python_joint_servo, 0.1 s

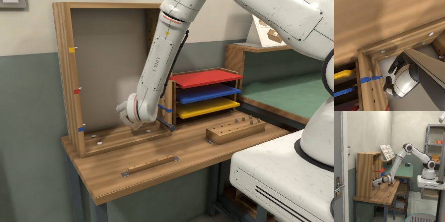R joints -26 51 106 73 -63 -136, 746 85 118, 69 -72 8, 54 43 -72, 2, tips 24 49 154, 25 84 156, 9 62 105, -14 57 94, -30 56 84. Torso joints 515. Base. Camera -181 561 480, 80 -49 -35, -52 -85 0
arm.servo_j([-0.460, 0.896, 1.843, 1.273, -1.096, -2.373])
arm.gripper.move(0.002)
arm.move_thumb(0.024, 0.049, 0.154)
arm.move_index(0.025, 0.084, 0.156)
arm.move_middle(0.009, 0.062, 0.105)
arm.move_ring(-0.014, 0.057, 0.094)
arm.move_little(-0.030, 0.056, 0.084)
torso.move(0.515)
base.move(0.000, 0.000, 0.000)

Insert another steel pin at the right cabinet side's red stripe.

arm.servo_j([-0.452, 0.800, 2.033, 1.148, -1.090, -2.117])
arm.gripper.move(0.003)
arm.move_thumb(0.024, 0.049, 0.155)
arm.move_index(0.025, 0.085, 0.156)
arm.move_middle(0.009, 0.062, 0.106)
arm.move_little(-0.030, 0.056, 0.085)
